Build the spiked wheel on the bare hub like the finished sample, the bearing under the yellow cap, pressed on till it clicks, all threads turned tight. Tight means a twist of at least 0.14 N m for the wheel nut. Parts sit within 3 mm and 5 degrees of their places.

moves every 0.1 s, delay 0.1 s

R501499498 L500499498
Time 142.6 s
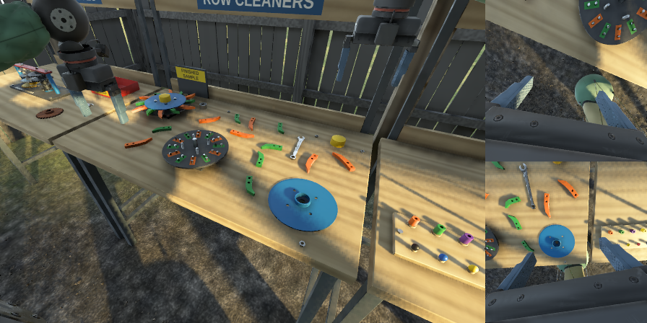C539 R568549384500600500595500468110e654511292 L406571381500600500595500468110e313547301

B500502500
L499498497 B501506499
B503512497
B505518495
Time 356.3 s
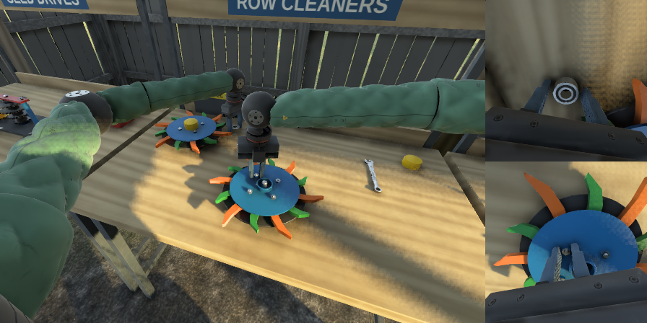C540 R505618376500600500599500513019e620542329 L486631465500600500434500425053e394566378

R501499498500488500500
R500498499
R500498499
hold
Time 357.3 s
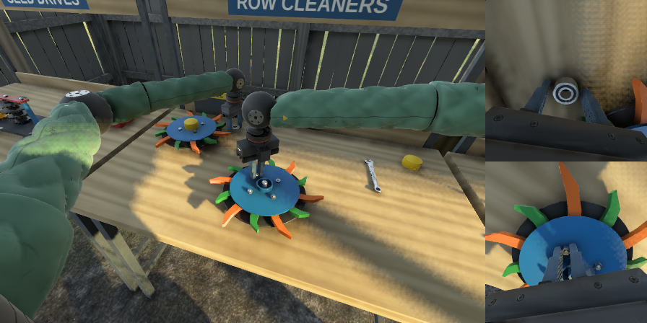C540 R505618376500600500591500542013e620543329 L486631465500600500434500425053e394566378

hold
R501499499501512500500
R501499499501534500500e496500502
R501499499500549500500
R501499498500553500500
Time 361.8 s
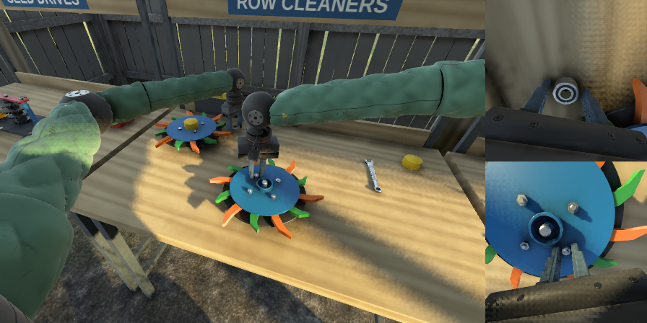C540 R505618376500600500400500496019e617531328 L486631465500600500434500425053e394566378

R500499498500445500500
R500498499500444500500e501512502
R501498499500445500500
R501499499500446500500
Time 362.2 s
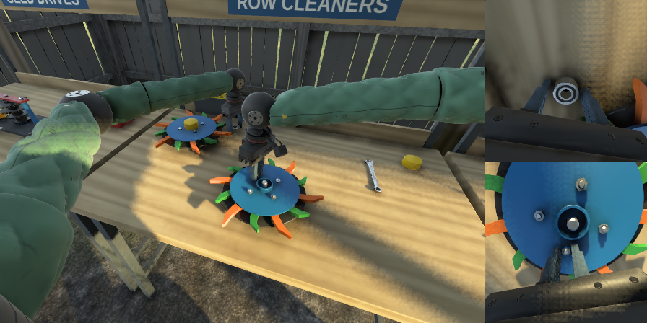C540 R505618376500600500445500417019e618535328 L486631465500600500434500425053e394566378

R501499498500444500500e500511502
R500498499500444500500
R500498499500445500500
R500499499500444500500
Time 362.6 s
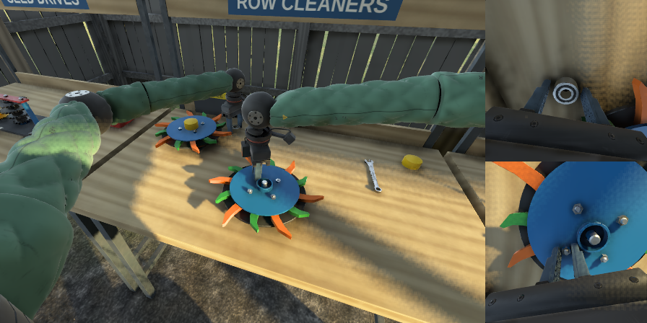C540 R505618376500600500524500403019e619537329 L486631465500600500434500425053e394566378

R501499498500444500500e499510502
R501498499500444500500
R501498499500445500500
R500499499500445500500
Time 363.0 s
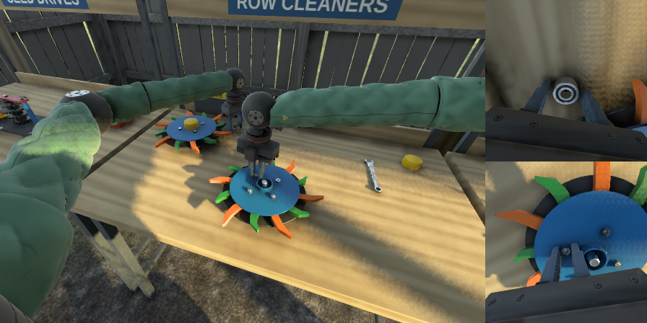C540 R505618376500600500589500454019e620540329 L486631465500600500434500425053e394566378

R500499499500445500500e499509502
R501499498500445500500
R501498498500457500500
R501499498500480500500
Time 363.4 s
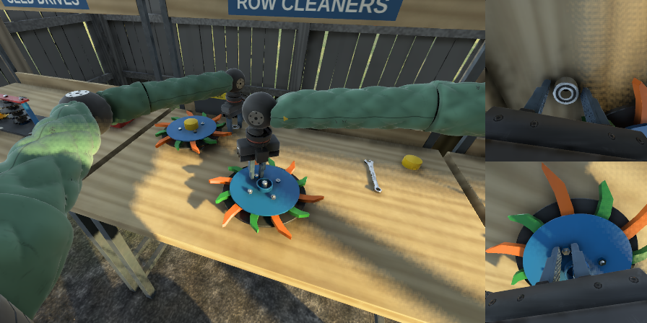C540 R505619376500600500595500532019e620543329 L486631465500600500434500425053e394566378

R500498499500495500500
hold
hold
R501499499500500500481
hold
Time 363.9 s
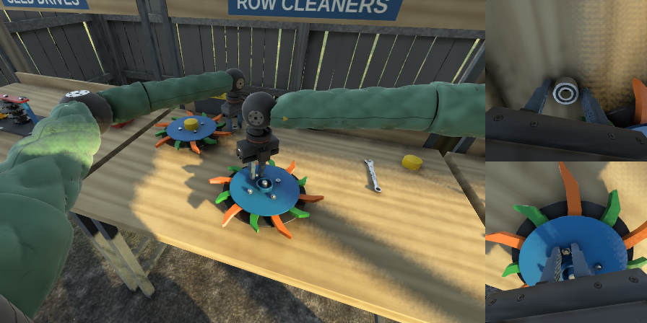C540 R505618376500600500591500542019e620543329 L486631465500600500434500425053e394566378

hold
hold
R501498499500512500500
R501498499500534500500e496499502
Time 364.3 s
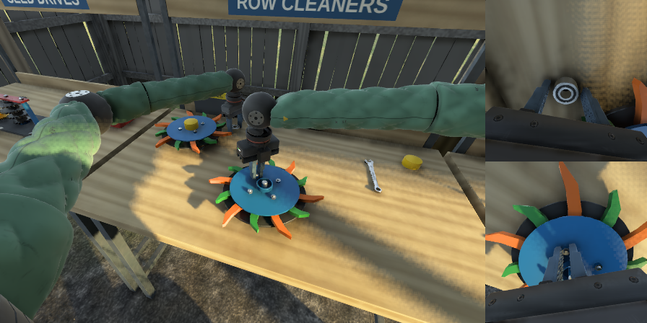C540 R505619376500600500591500542012e620544329 L486631465500600500434500425053e394566378

R501498499500549500500
R501498499500554500500
R501498499500553500500
R501498499500554500500e496498502
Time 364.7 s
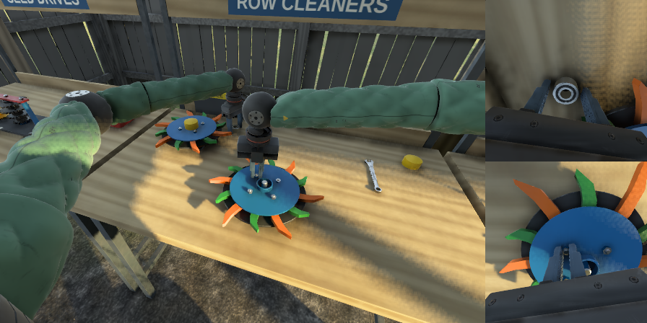C540 R505618376500600500598500480012e620542329 L486631465500600500434500425053e394566378

R500498499500553499500
R500498499501554499500
R500498499501553500500
R501498499501553500500e498499501
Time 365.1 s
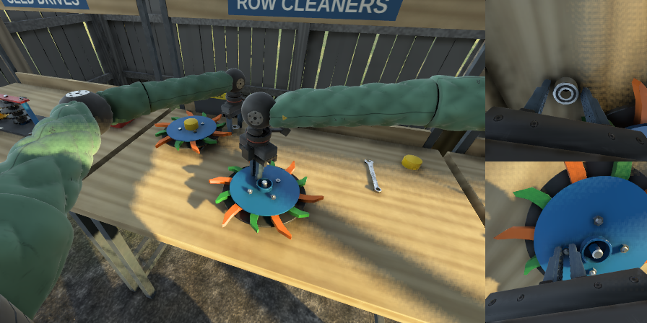C540 R505619376501600500552500415012e619539329 L486631465500600500434500425053e394566378

R501498499500554500500
R501498499500554500500e495496502
R500498499501553500500
R500498499501553500500
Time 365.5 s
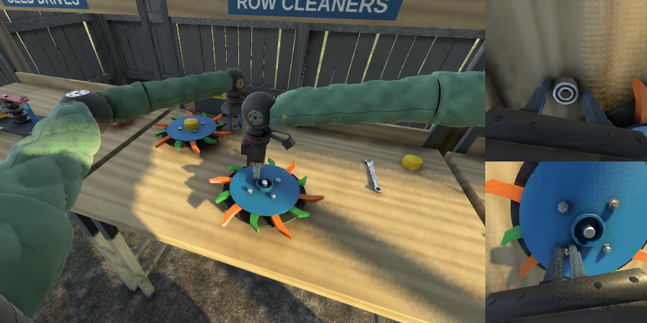C540 R505619376500600500475500403012e619536329 L486631465500600500434500425053e394566378

R500498499501554500500
R500498499501554500500e495496502
R500498499501553500500
R500498499501554500500
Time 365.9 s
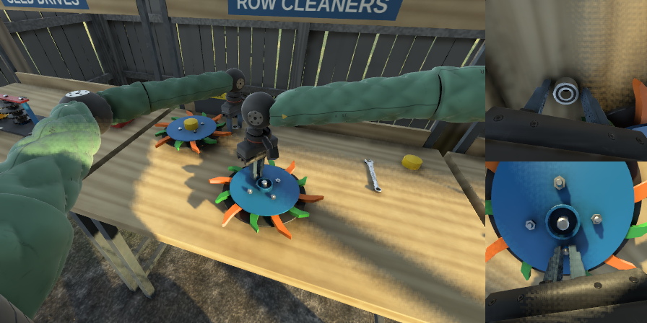C540 R505619376500600500412500452012e618533328 L486631465500600500434500425053e394566378

R500498499500554500500
R500498499500554500500e494495502
R500498499501554500500
R500498499501553500500
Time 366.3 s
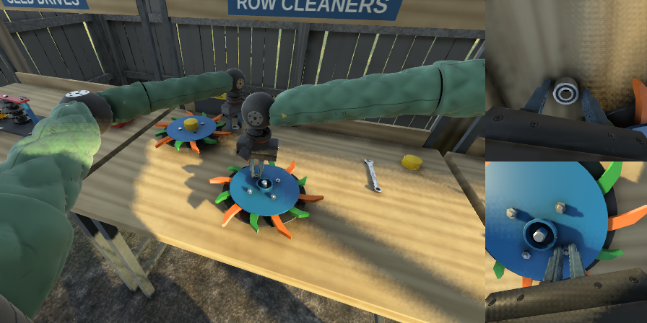C540 R505619376500600500405500530012e617530328 L486631465500600500434500425053e393566378

R500498499500545500500
R500498499500529500500
R500498499500516500500
hold
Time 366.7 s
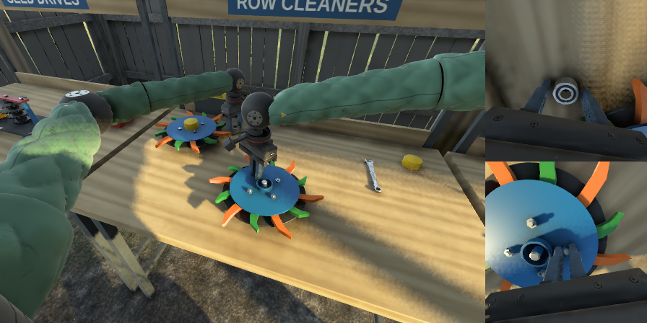C540 R505619376501600500442501581012e615526328 L486631465500600500434500425053e394566378

R500498499501502501500
hold
hold
R500498499500500500510 L501498499500500500460
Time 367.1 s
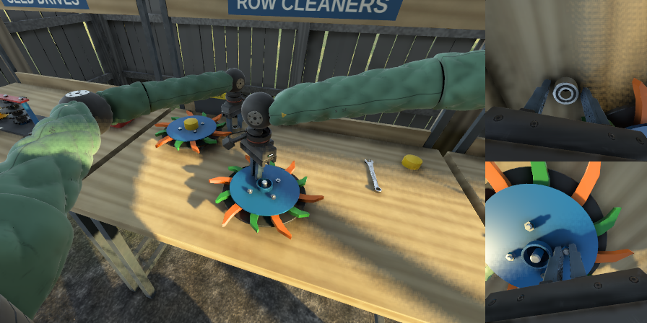C540 R505619376501600500446500584012e616526328 L486631465500600500434500425053e394566378

R500498499500500500509 L501498499500500500460
L500498499500500500460
L500498498500500500490
R501493498 L500494498500500500490
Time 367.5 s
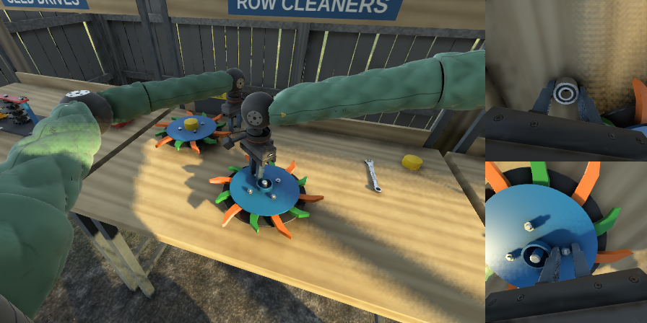C540 R505619376501600500446500584021e615526328 L486631465500600500434500425039e394566378

R502483498e500495499 L501485498500500500490e508495504
R512476501500498500500 L501471498
R530475505500495500500 L501458496500499500500
R545481507500494500500 L504456486500498500500
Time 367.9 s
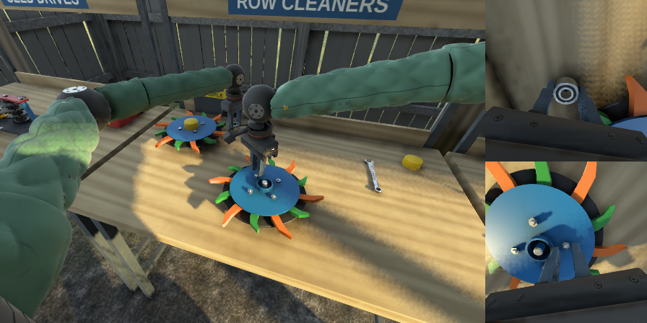C540 R507613377501600500445500584021e617522326 L487625465500600500434500425039e393563378

R554489509500493500500 L509461471500496500500
R556496510500493500540 L511471459500495500500e491491497
R555498511500493500540 L510479453500495500500e490494496
R554499511500493500540 L511486450499495500500e491499497
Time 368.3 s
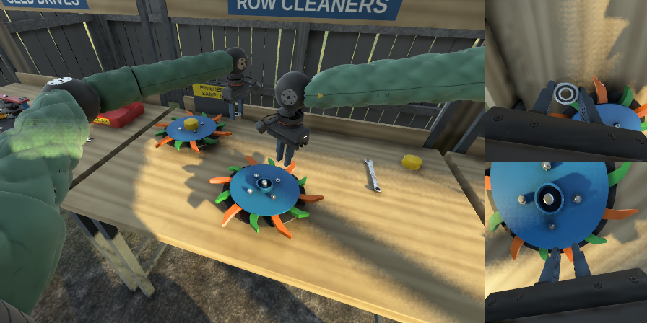C540 R525608380500600500438500579021e633523316 L489611457500600501438500422039e388557376

R555499511500492500523e514509490 L512492448499494500500e493501497
R556499511500492500500e525512480 L513495447499494500500e495502499
R555498510501493500500e525514479 L512497448499495500500e496503498
R556499509501493500500e522514481 L513499448499495500500e498504500
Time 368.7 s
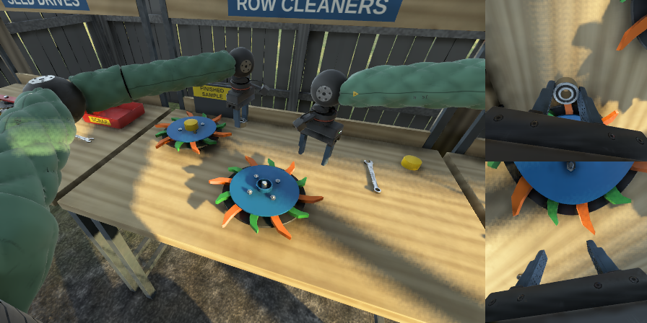C539 R552608387500600500429500570070e646525306 L494606433500600501445501416039e382556374

R555497510500493500500e519511483 L514498448500494500500e500503500
R555499510500493500500e517511484 L513498447500494500500e501504501
R554499510500493500500e514510486 L512499449499495500500e503504502
R554499510500493499500 L512499449499495500500e505504503
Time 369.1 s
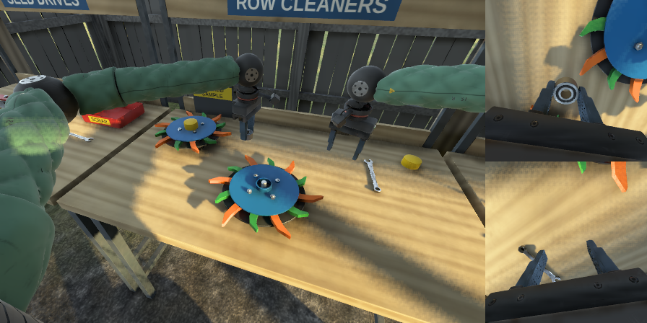C539 R575608391500600500421500562070e655528295 L499606411500600501452501412039e378556373

R555499511501493499500e504504497 L513499448499495500500e507503503
R554498510501493500500e510513490 L513499448499495500500e509502504
R555498510501493500500 L512500448499494500500e511503505
R556499510500493500500 L513499449500494500500
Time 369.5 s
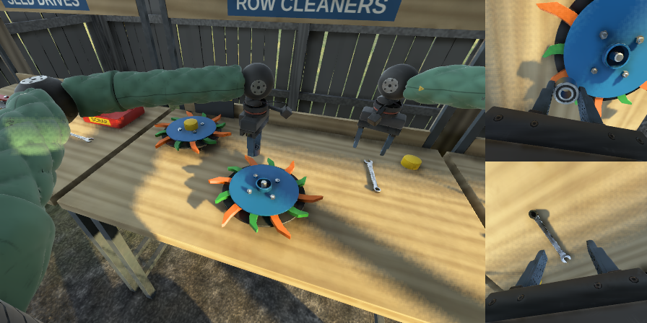C539 R599608397500600500415500553070e662531288 L504606389500600500459500409039e379556373

R555498511500493500500 L512502451500495500500
R553500510500493499500 L509506460499496500500
R553503510501493499500 L505510474499497500500
R550509511501493500500 L502509487
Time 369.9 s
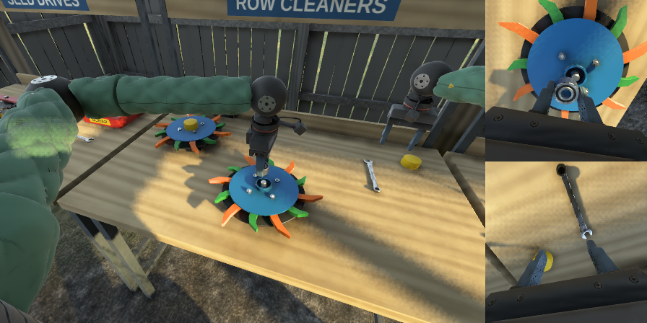C539 R623608402500600500410500543070e666535283 L509607369500600500466500406039e383557375

R548515510500493499500e498515507 L501503494
R538519507500494499500e496513510 L500499498
R524519504501496499500
R510513501501498499500
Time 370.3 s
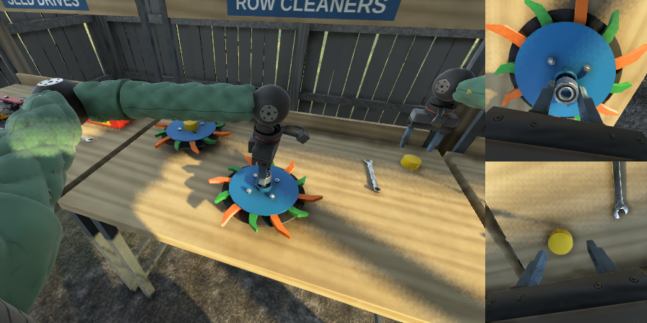C539 R644615406500600500406500534070e667540282 L509610366500600500467500405039e384558376

R502505500
R499499500500500500500
R498498499
hold
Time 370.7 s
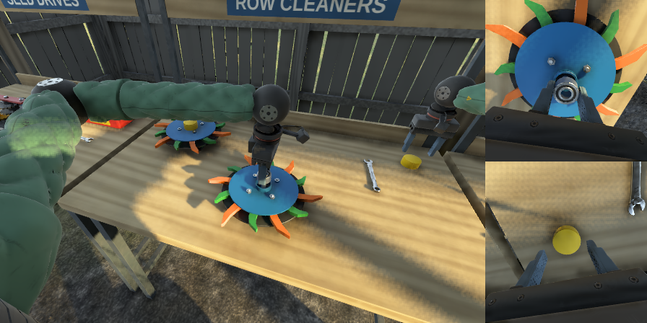C539 R647619406500600500405500532070e667542282 L509610366500600500467500405039e384558376

hold
hold
R498497500 L498499500
L497499500
R498498499
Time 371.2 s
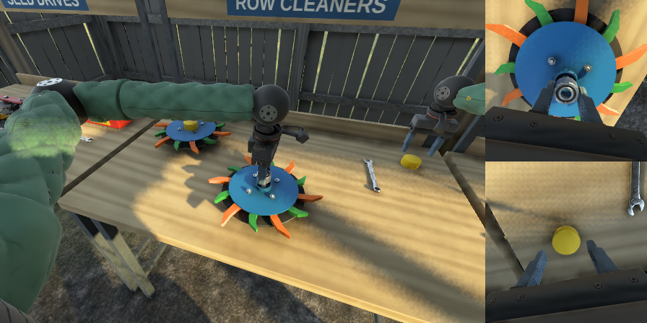C539 R647619407500600500405500532070e667542282 L509610366500600500467500405039e384558376

hold
hold
R499506498 L500503499
R498515498 L501507499
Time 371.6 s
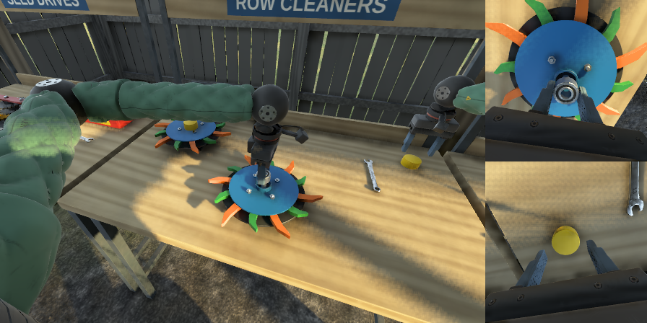C539 R646619406500600500405500532070e667542282 L509610366500600500467500405039e383558375

R498520498 L501507499
R499519499 L500505499
R499515499
R499508499
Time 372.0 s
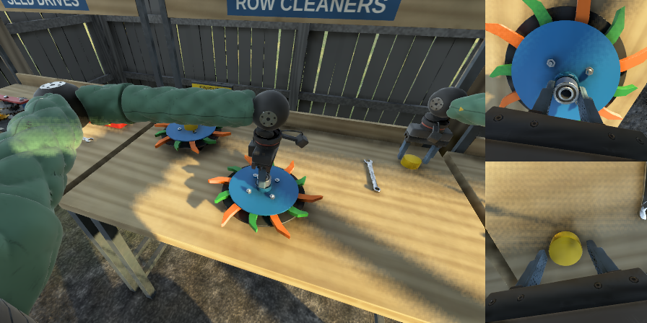C539 R646628406500600500405500532070e667545283 L509614366500600500467500405039e384560376

R499501499
hold
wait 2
L500499500
L500500500
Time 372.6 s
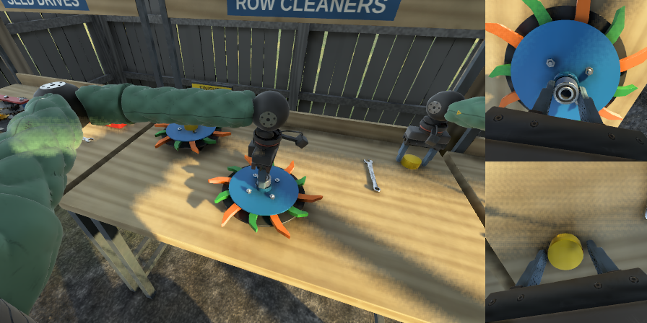C539 R646630406500600500405500532070e667546283 L509614366500600500467500405039e384560376

L499499500
L498499500
L498499499
R499499499 L498499498
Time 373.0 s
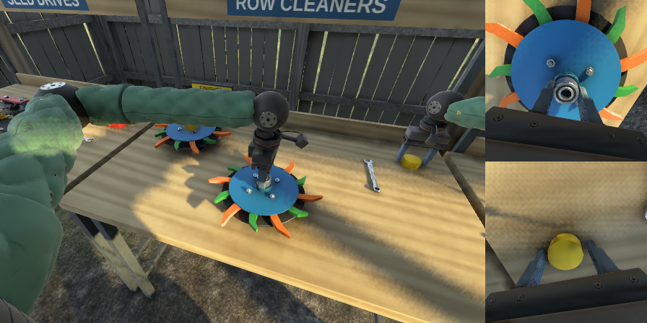C539 R646630406500600500405500532070e667547283 L509614366500600500467499405039e384560376

hold
L500498498
L501499498
hold
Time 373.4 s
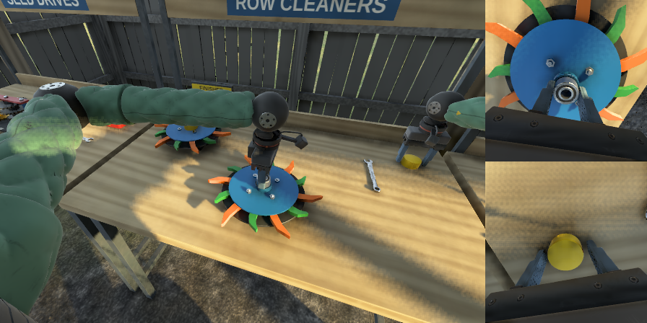C539 R646630406500600500405500532070e667547283 L509614366500600500467500405039e384560375

L500499500
hold
L499499499
hold
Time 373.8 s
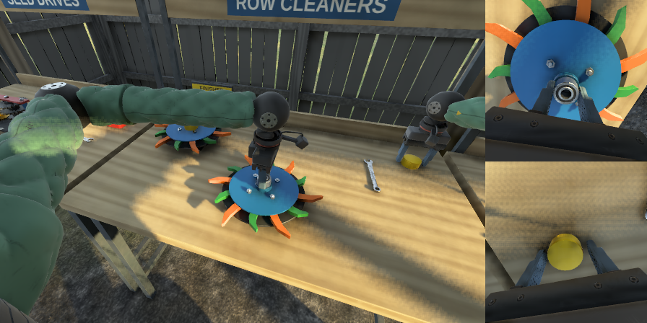C539 R646630406500600500405500532070e667547283 L510614366500600500467500405039e384561376

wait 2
L499499500
L500499500501500499500
L499499500
L498499501
L497499500500500500500
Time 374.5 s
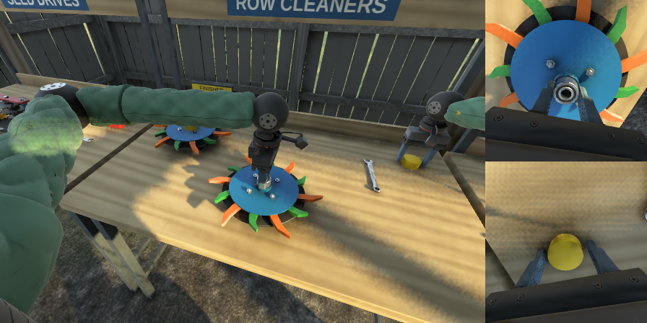C539 R646630406500600500405500532070e667547283 L510615366500600500467501405039e384561376

L497500499
L498499498
L499499497
R499497499 L500499497
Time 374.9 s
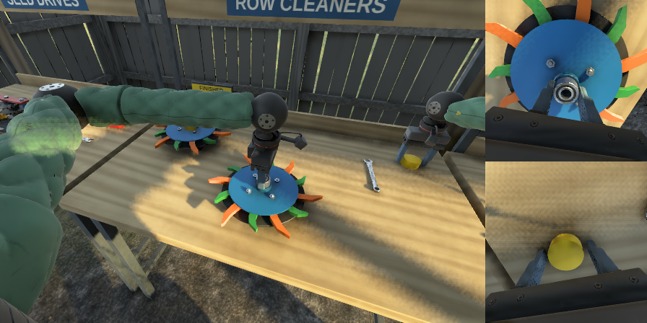C539 R646630406500600500405500532070e667547283 L509615366501600501467501406039e383561375

L501499498
L501499499
L500499500
hold
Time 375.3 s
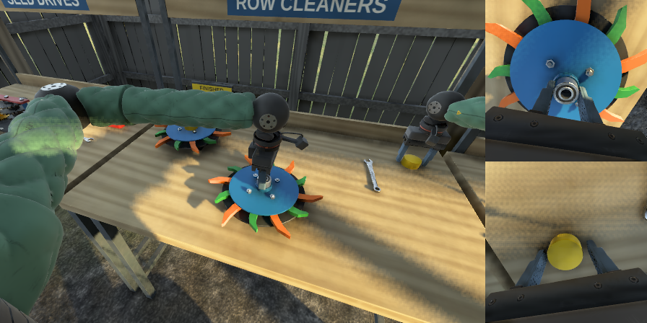C539 R646630406500600500405500532070e667547283 L510615366500600501467501405039e384561376

L499499500
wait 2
L499499499500500500515
L499498499
L499493499
L499488499
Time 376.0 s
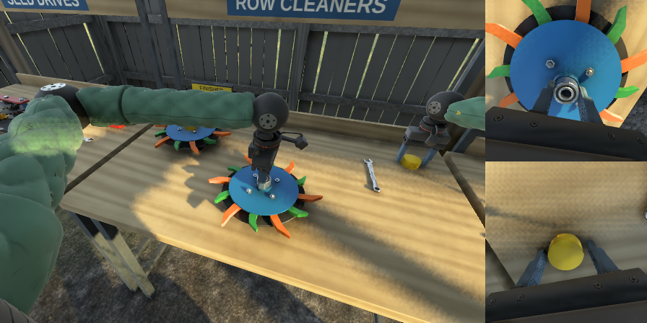C539 R646630406500600500405500532070e667547283 L510615366500600500467500405045e384561376

L499487499
L499488499
L499492499
hold
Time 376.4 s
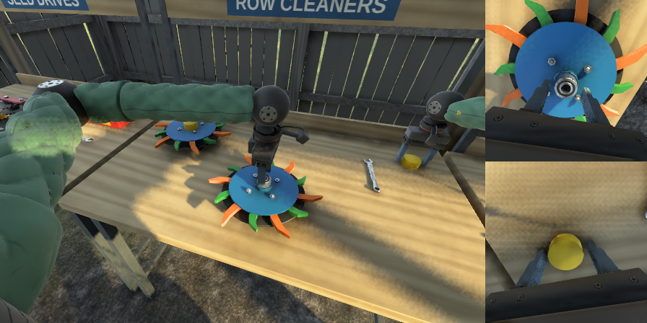C539 R646630406500600500405500532070e667547283 L509610366500600500467500406054e384559376

hold
L499499499500500500464
hold
hold
hold
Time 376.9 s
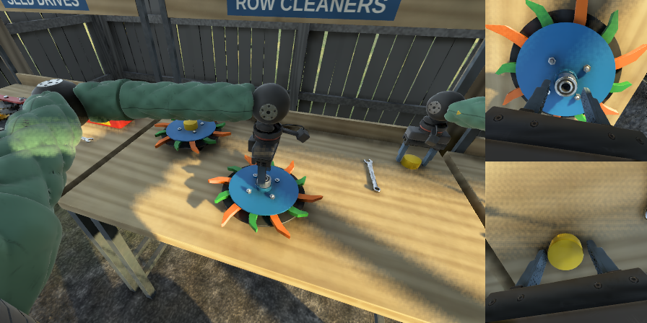C539 R646630406500600500405500532070e667547283 L509609366500600500467500405054e384559376

hold
hold
L499499500
L499502500
L499506499
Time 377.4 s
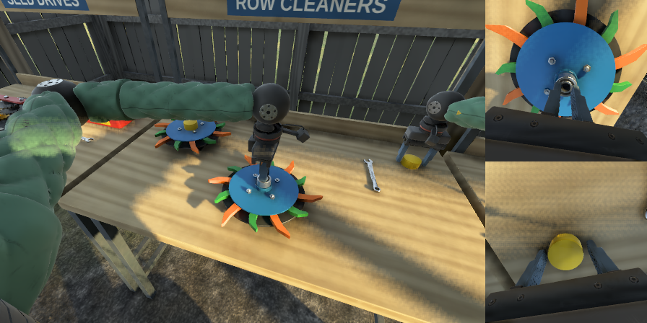C539 R646630406500600500405500532070e667547283 L509609366500600500467500406018e384559376

L499508499
L499508499
L499511499
L499513499
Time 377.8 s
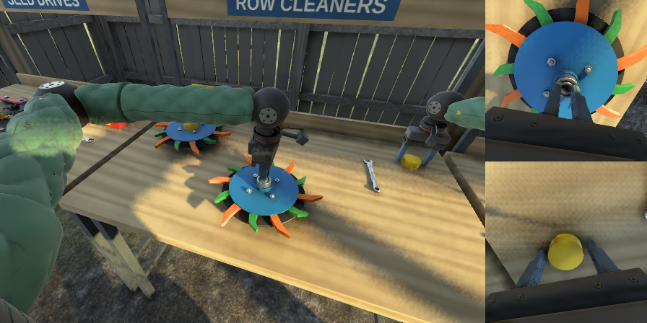C539 R646630406500600500405500532070e667547283 L509612366500600500467500406018e384560376

L499515499
L499514499
L499513499
hold
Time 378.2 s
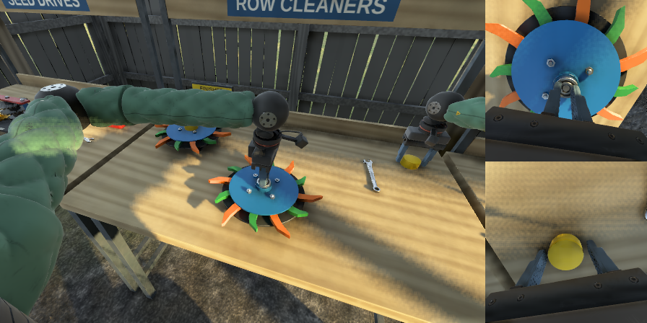C539 R646630407500600500405500532070e667547284 L510614367500600500467500406018e384562376

hold
R500499500
R500500501500500500460
R499499500500500500460
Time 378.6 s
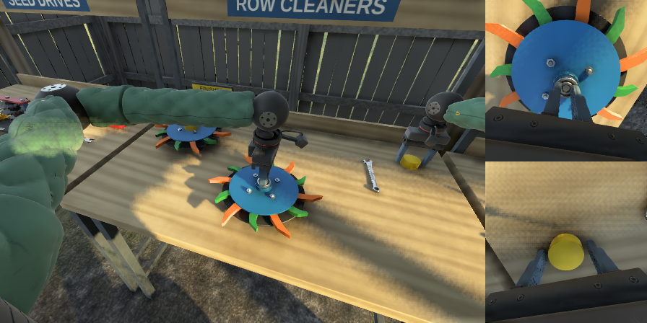C539 R647630407500600500405500532070e667547284 L510614367500600500467500406018e384562376

R499498500500499500460
hold
hold
hold
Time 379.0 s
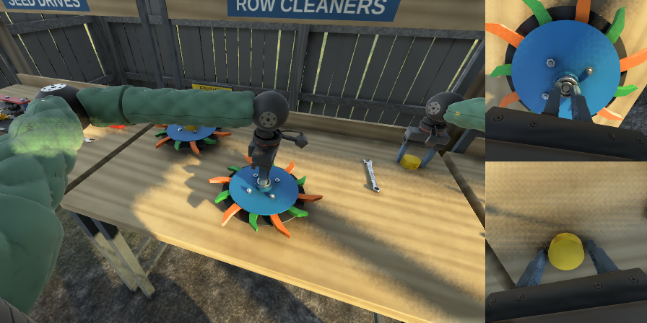C539 R647630407500600500405500531070e667547285 L510614367500600500467500406018e384562376

hold
R498498499500500500460
R498497499500500500490 L499512499
R499488499500500500490 L499505499
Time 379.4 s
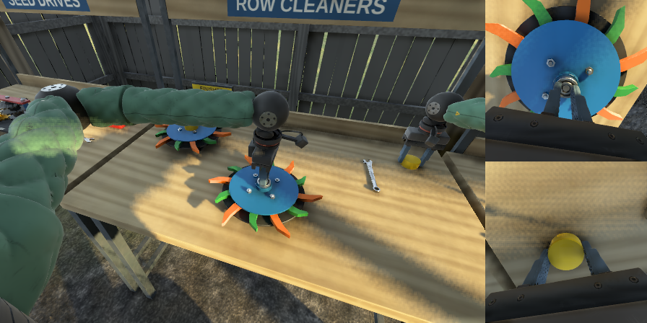C539 R647630407500600500405500531055e667547285 L510614367500600500467500406018e384562376

R496477499500500500490 L498495499
R485467495e497485502 L491478502e494488498
R472461490 L482461504501500500536
R459462486 L470458506
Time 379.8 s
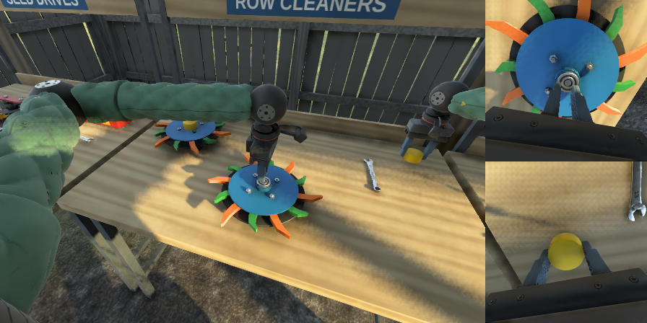C540 R642621405500600500405500531055e667543281 L507608367500600500467500405018e382559374

R452472484 L461466510
R449481485 L456475514
R447487485 L453480516
R447491485e490493514 L452485516e460497473
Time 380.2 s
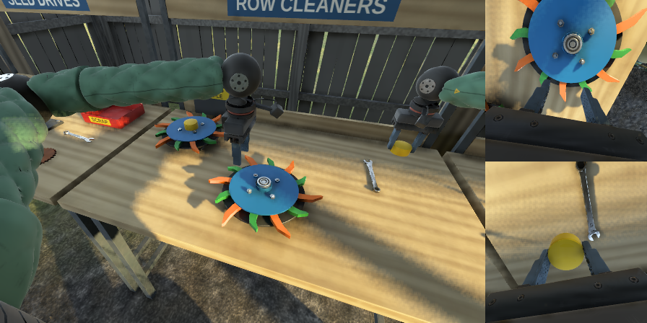C539 R622610399500600501405500531055e667537281 L491595373500600501467501406054e368553368

R448493484 L451488516e461498472
R446495483 L451490515500500500500e463500471
R447497483 L455494513
R448499484 L466497510
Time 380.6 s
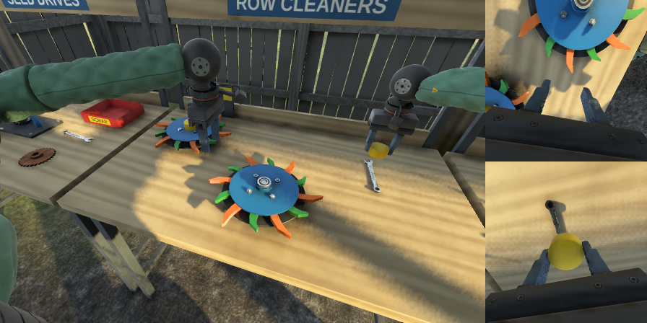C539 R599607393500600500405500531055e665532284 L470590379501600500467500406054e350552354

R447500484 L477498508
R448500484 L490498504
R449499483e481495523
R449499483e480495524
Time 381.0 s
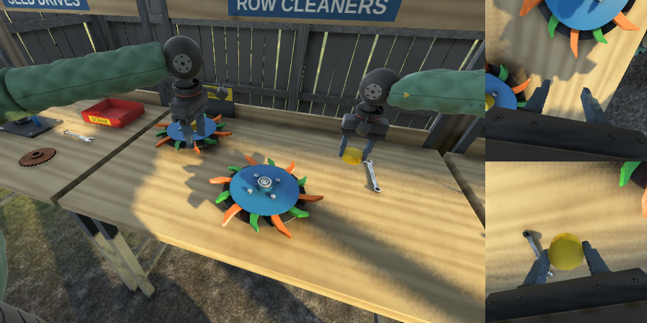C539 R577608386500600500405500531055e660531291 L462590383501600500467500406054e342553347

R447498483500500500500
R447499483
R447499482
R448499483
